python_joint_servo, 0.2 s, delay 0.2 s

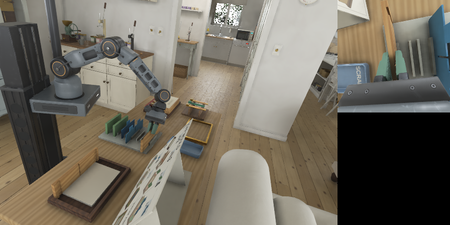R joints 14 57 77 137 -60 124, 553 -237 70, -21 -55 -81, -93 36 -1, 12. Torso joints 522. Base. Camera 560 -1070 615, 7 89 -46, 99 -2 11
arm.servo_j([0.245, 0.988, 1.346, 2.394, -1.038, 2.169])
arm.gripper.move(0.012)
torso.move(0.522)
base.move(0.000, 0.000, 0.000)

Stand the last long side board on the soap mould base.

arm.servo_j([0.278, 0.905, 1.376, 2.400, -1.064, 2.106])
arm.gripper.move(0.000)
